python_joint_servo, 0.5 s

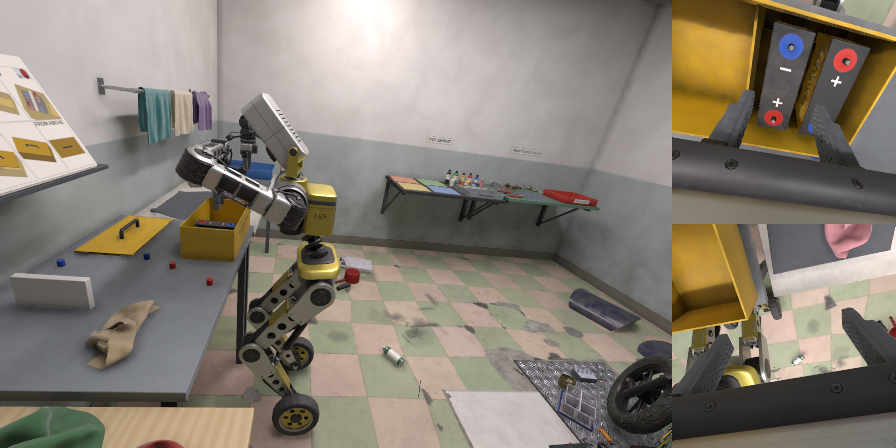R joints 169 76 -126 123 -51 115 -130, 254 -321 1081, 0 0 -100, 0 -100 0, 110. L joints 116 14 -88 107 -63 90 -88, 314 -15 1002, 0 0 -100, 3 100 0, 58. Torso joints 318. Base. Camera 70 1156 1400, -17 -92 -35, -98 13 13
right.servo_j([2.951, 1.325, -2.193, 2.149, -0.899, 2.009, -2.264])
right.gripper.move(0.110)
left.servo_j([2.029, 0.240, -1.543, 1.866, -1.107, 1.573, -1.542])
left.gripper.move(0.058)
torso.move(0.318)
base.move(0.000, 0.000, 0.000)

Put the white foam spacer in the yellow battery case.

left.servo_j([2.040, 0.324, -1.571, 1.902, -1.103, 1.570, -1.409])
